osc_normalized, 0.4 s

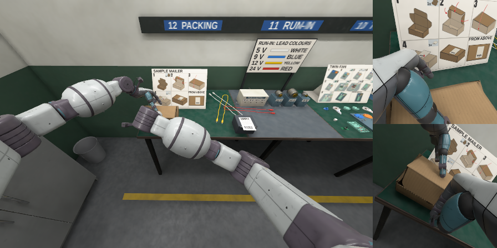R 667 166 113, 9 0 -100, 100 -3 9, 0, tips 21 49 152, 25 66 155, 9 55 86. L 871 193 126, -22 -58 -79, -97 3 24, 85, tips 28 21 149, 22 -115 155, 8 -54 93. Base. Head 0 46. Camera 193 -1 647, 70 0 -72, 0 -100 0

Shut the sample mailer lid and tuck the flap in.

[0.000, 0.000, 0.000, 0.000, 0.000, 0.000, 1.00, 0.000, 0.000, 0.000, 0.000, 0.000, 0.000, 0.000, 0.000, 0.000, 0.000, 0.000, 0.000, 0.000, 0.000, 0.000, -0.07, 0.020, -0.068, 0.016, 0.000, 0.000, 0.000, 0.000, 0.000, 0.000, 0.000, 0.000, 0.000, 0.000, 0.000]
